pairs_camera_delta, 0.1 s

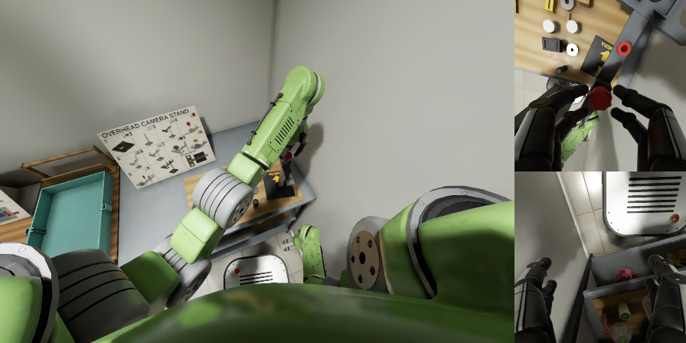R 223 400 941, 0 52 85, -99 11 -7, 126, tips 18 -74 147, 18 74 147, -18 74 147, -18 -74 147. L 110 -64 617, 1 52 85, 82 -49 29, 32, tips 18 24 147, 18 -24 147, -18 -24 147, -18 24 147. Base. Head -7 59. Camera 1659, 0 -52 -86

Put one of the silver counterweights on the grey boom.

R: position x=+0 y=+0 z=+0 thumb thumb_x=+0 thumb_y=+0 thumb_z=+0 index index_x=+0 index_y=+0 index_z=+0 middle middle_x=+0 middle_y=+0 middle_z=+0 ring ring_x=+0 ring_y=+0 ring_z=+0 | L: position x=-10 y=-16 z=-12 rotation rx=-0.1 ry=-1.2 rz=-2.2 grip=+28 thumb thumb_x=+0 thumb_y=+14 thumb_z=+0 index index_x=+0 index_y=-15 index_z=+0 middle middle_x=+0 middle_y=-15 middle_z=+0 ring ring_x=+0 ring_y=+15 ring_z=+0 | base forward=+0 left=+0 turn_left=+0.0
